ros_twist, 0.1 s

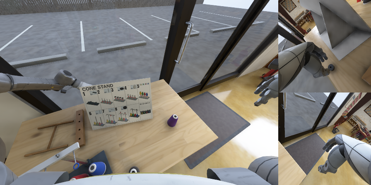R 364 -498 342, 0 0 -100, 64 -77 0, 60, tips 12 12 134, 26 89 136, 7 89 135, -11 43 71. L 600 355 60, -1 -1 -100, -8 100 -1, 33, tips 15 -26 134, 25 -76 136, 7 -76 135, -11 -43 71. Base. Camera 133 -1 637, 67 -1 -74, -2 -100 0

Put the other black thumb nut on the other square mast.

right_twist: {linear: {x: 0.000, y: 0.000, z: 0.000}, angular: {x: 0.00, y: 0.00, z: 0.00}}
right_gripper: {position: 0.061}
right_thumb: {thumb_x: 0.000, thumb_y: 0.000, thumb_z: 0.000}
right_index: {index_x: 0.000, index_y: 0.000, index_z: 0.000}
right_middle: {middle_x: 0.000, middle_y: 0.000, middle_z: 0.000}
right_ring: {ring_x: 0.000, ring_y: 0.000, ring_z: 0.000}
left_twist: {linear: {x: -0.002, y: -0.001, z: -0.005}, angular: {x: 0.00, y: 0.00, z: 0.00}}
left_gripper: {position: 0.033}
left_thumb: {thumb_x: 0.000, thumb_y: 0.000, thumb_z: 0.000}
left_index: {index_x: 0.000, index_y: 0.000, index_z: 0.000}
left_middle: {middle_x: 0.000, middle_y: 0.000, middle_z: 0.000}
left_ring: {ring_x: 0.000, ring_y: 0.000, ring_z: 0.000}
cmd_vel: {linear: {x: 0.000, y: 0.000}, angular: {z: 0.00}}
